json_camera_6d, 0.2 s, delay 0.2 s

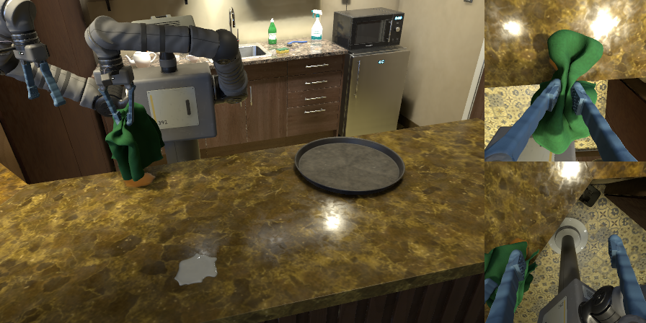R -593 -192 1091, 6 86 50, -83 -24 50, 124. L -355 -124 1094, 6 86 51, -100 3 6, 12. Camera 645, -5 -86 -51
{"right": {"position": [-0.593, -0.192, 1.091], "rotation": [-0.548, 0.449, -0.706, -0.834, -0.237, 0.497], "gripper": 0.124}, "left": {"position": [-0.355, -0.124, 1.094], "rotation": [-0.037, 0.510, -0.859, -0.998, 0.031, 0.061], "gripper": 0.012}}

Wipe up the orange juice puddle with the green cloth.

{"right": {"position": [-0.593, -0.192, 1.091], "rotation": [-0.548, 0.449, -0.706, -0.834, -0.238, 0.497], "gripper": 0.124}, "left": {"position": [-0.351, -0.060, 1.132], "rotation": [-0.039, 0.510, -0.859, -0.998, 0.029, 0.063], "gripper": 0.007}}
